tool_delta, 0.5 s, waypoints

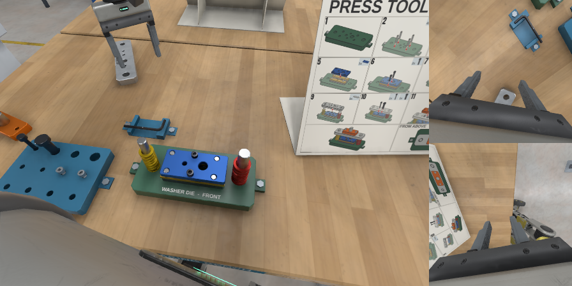R 364 188 49, 1 100 1, 8 1 -100, 41. L -187 298 479, 10 98 -16, -87 1 -49, 82. Base. Head 20 54. Camera 406, 0 81 58, 100 0 0

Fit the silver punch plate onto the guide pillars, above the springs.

R500500501 L345522497499463522500
